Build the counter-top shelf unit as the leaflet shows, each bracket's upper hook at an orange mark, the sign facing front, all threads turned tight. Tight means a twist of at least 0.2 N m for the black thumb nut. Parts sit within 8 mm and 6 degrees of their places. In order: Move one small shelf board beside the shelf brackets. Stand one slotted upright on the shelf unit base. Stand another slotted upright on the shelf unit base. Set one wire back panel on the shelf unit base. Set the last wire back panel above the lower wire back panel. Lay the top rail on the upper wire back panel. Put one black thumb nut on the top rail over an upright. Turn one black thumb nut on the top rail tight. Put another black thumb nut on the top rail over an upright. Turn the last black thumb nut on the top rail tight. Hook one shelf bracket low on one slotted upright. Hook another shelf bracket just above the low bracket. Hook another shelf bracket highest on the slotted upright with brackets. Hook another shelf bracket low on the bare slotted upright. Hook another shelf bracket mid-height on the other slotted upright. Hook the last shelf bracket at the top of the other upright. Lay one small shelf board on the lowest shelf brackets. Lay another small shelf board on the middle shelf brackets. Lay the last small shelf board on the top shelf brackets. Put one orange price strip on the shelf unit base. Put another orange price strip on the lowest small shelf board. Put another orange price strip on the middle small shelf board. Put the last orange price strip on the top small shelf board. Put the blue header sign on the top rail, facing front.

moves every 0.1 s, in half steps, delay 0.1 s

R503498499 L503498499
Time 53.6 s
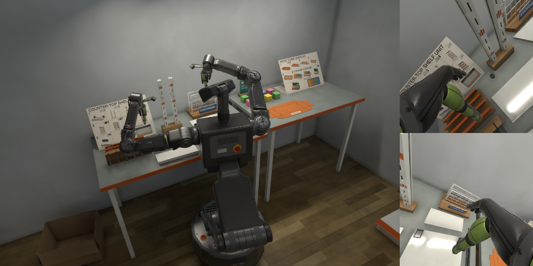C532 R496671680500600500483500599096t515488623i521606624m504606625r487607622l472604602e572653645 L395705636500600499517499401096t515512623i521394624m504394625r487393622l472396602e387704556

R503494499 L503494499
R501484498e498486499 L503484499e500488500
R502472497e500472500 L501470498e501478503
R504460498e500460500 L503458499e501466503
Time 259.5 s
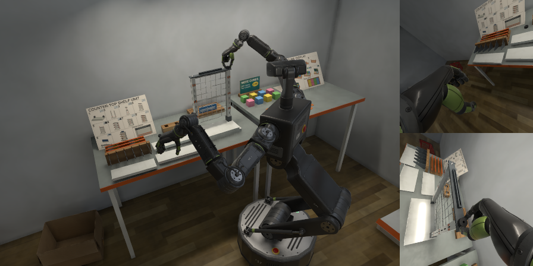C532 R537645694499600500402499519008t515532625i515565625m507544570r490541562l479541556e619641673 L452681509492600503592509463056t515489624i521418625m504417625r487418622l473415609e518677448

Rt501495500i499506500
Rt498496500i502504500
Rt491499500i508501500
Rt485504500i513496500
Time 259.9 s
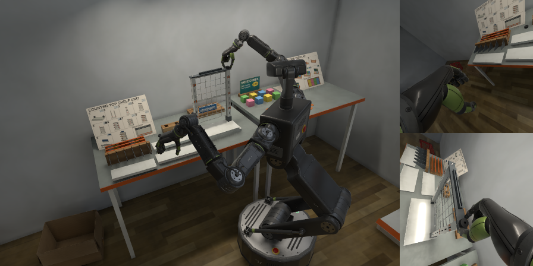C532 R537644694499600500402499519015t511527625i520570625m507544570r490541562l479541556e619641673 L452681509492600503592509463056t515489624i521418625m504417625r487418622l473415609e518677448

Rt485508500i514493500
Rt491509500i508492500r500500501
Rt501511499i501491498
Rt509513498i495488497
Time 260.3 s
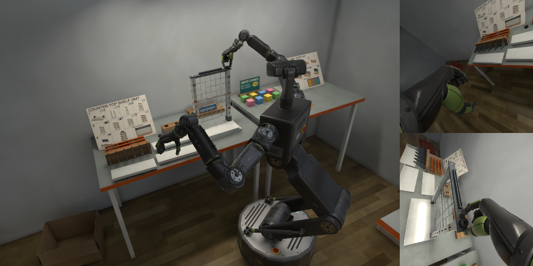C532 R537644694499600500402499519002t499536625i530562625m507544570r490541562l479541556e619641673 L452681509492600503592509463056t515489624i521418625m504417625r487418622l473415609e518677448

Rt510512498i493487496
Rt511507500i494491498
Rt511506499i494491497
Rt512507499i494491497
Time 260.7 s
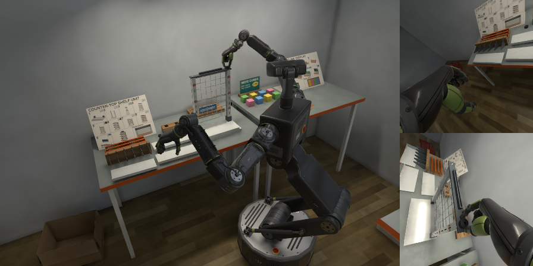C532 R537644694499600500402499519002t504536625i527562626m507544570r490541563l479541556e619641673 L452681509492600503592509463056t515489624i521418625m504417625r487418622l473415609e518677448

Rt512508497i494491496
Rt512509496i494491496
Ri494490496
Rt510512496i494489497
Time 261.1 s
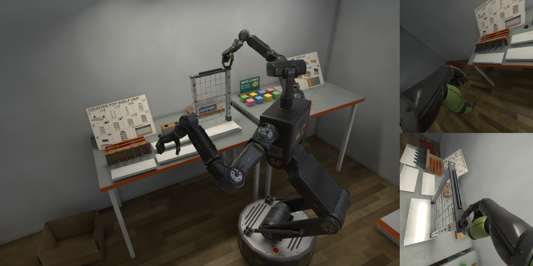C532 R537645694499600500402499519007t510532625i521565625m507544570r490541563l479541556e619641673 L452681509492600503592509463056t515489624i521418625m504417625r487418622l473415609e518677448

R504498500t509513496
hold
Rt502499500i498503500
Rt500496500i498505500
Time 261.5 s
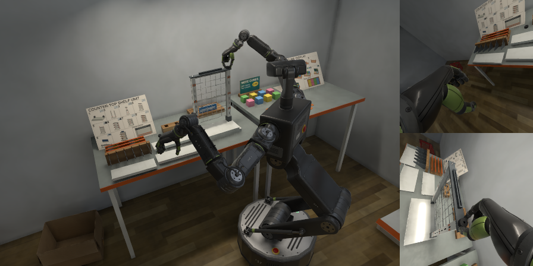C532 R537645694499600500402499519009t516531625i515566626m507544570r490541563l479541556e619641673 L452681509492600503592509463056t515489624i521418625m504417625r487418622l473415609e518677448

Rt499496499i500505499
Rt493497499i505503499
Rt487502500i512498500
Rt484506500i515494500
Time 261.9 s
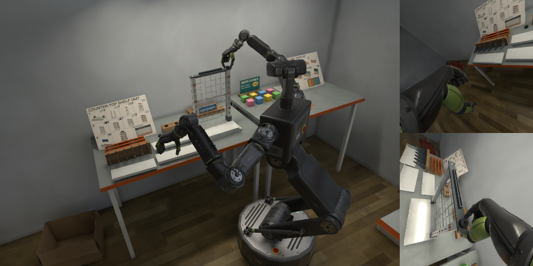C532 R537645694499600500402499519015t510528624i520570625m507544570r490541563l479541556e619641673 L452681509492600503592509463056t515489624i521418625m504417625r487418622l473415609e518677448

Rt488509500i511492500
Rt497510499i503491499
Rt506512499i496489498
Rt511513499i494487497
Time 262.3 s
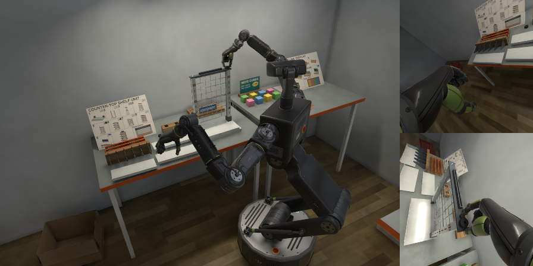C532 R537645694499600500402499519000t501538624i529561625m507544570r490541563l479541556e619641673 L452681509492600503592509463056t515489624i521418625m504417625r487418622l473415609e518677448

Rt511507500i495491498
hold
Rt511506499i494492497
Rt511507497i493492496
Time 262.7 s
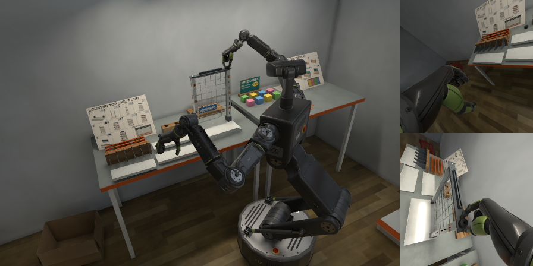C532 R537644694499600500402499519002t504536625i526562626m507544570r490541563l479541556e619641673 L452681509492600503592509463056t515489624i521418625m504417625r487418622l473415609e518677448

Rt512508497i493492496
Rt513510496i494491496
Rt512511496i494490496
Rt511512496i495489497
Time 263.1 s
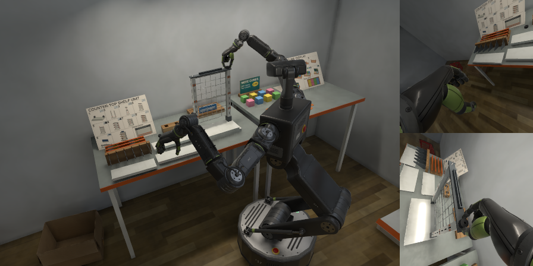C532 R537645694499600500402499519008t511532625i518565625m507544570r490541563l479541556e619641673 L452681509492600503592509463056t515489624i521418625m504417625r487418622l473415609e518677448

Rt509513496
Rt504500499i498501500
Rt501496500i499504500
Rt500495500i499505500
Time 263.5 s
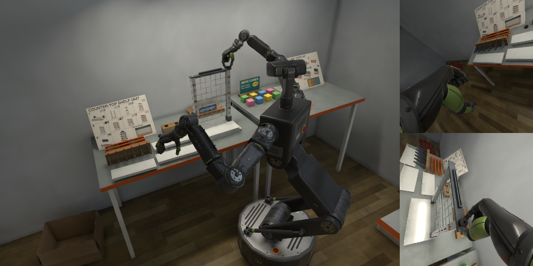C532 R537645694499600500402499519012t516530625i515568625m507544570r490541563l479541556e619641673 L452681509492600503592509463056t515489624i521418625m504417625r487418622l473415609e518677448

Rt496497500i503504500
Rt490500500i510500500
Rt485505500i515495500
Rt486508500i514492500
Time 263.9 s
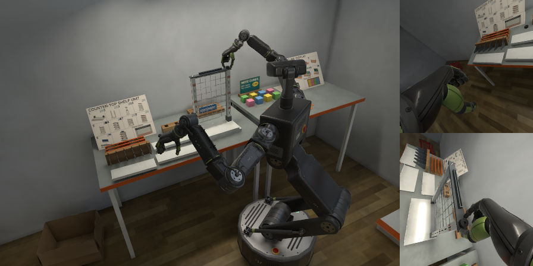C532 R537645694499600500402499519011t504530625i527568626m507544570r490541563l479541556e619641673 L452681509492600503592509463056t515489624i521418625m504417625r487418622l473415609e518677448

Rt493509500i506492500
Rt502511499i498490498
Rt509513499i493488497
Rt512509499
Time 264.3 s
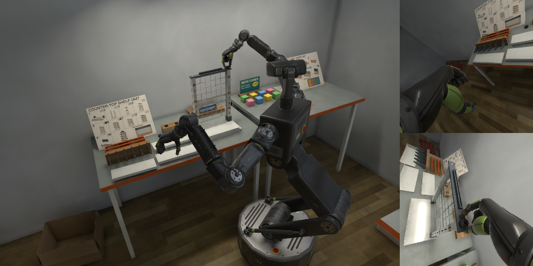C532 R537645694499600500402499519000t501538625i528561625m507544570r490541563l479541556e619641673 L452681509492600503592509463056t515489624i521418625m504417625r487418622l473415609e518677448

hold
Rt511507499i495491497
Rt510507498i494491497
Rt511508497i494491496
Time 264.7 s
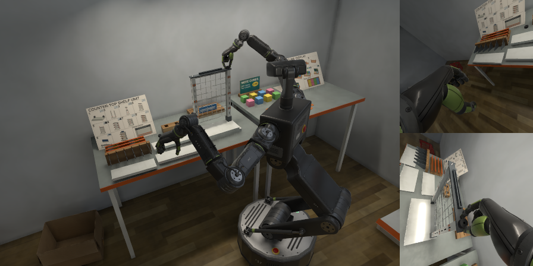C532 R537644694499600500402499519003t505536625i526563626m507544570r490541563l479541556e619641673 L452681509492600503592509463056t515489624i521418625m504417625r487418622l473415609e518677448

Rt512509496i494490496
Rt511510496i494490496
Rt511511496i494490497
Rt510512496
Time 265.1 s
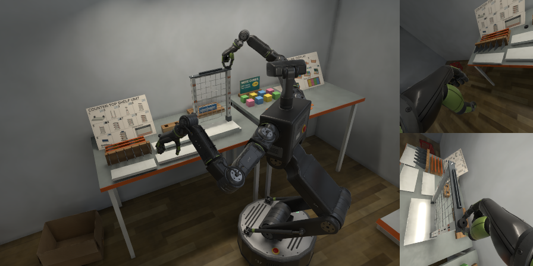C532 R537645694499600500402499519006t512533624i517564625m507544570r490541563l479541556e619641673 L452681509492600502592509463056t515489624i521418625m504417625r487418622l473415609e518677448

Rt505499500i497503500
Rt503496500i498505500
Rt503494500i499507500
Rt500496500i501506500
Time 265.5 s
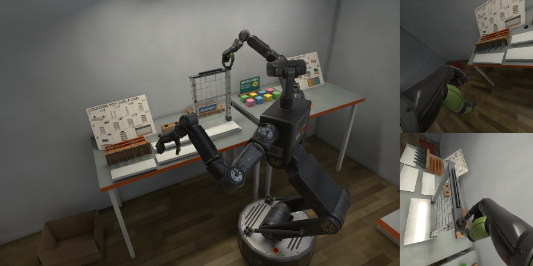C532 R537645694499600500402499519012t515530624i515568625m507544570r490541563l479541556e619641673 L452681509492600503592509463056t515489624i521418625m504417625r487418622l473415609e518677448

Rt493499500i507502500
R502500500t486503500i512497500
Rt484507500i514493500
Rt490508500i510492500
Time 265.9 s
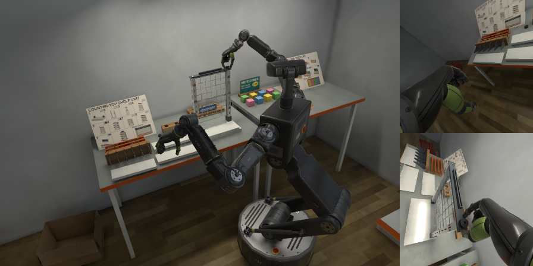C532 R537645694499600500402499519009t501531625i528566625m507544570r490541563l479541556e619641673 L452681509492600503592509463056t515489624i521418625m504417625r487418622l473415609e518677448

Rt499510499i502491499
Rt508513499i496488498
Rt510513499i493487497
Rt511507500i495491498
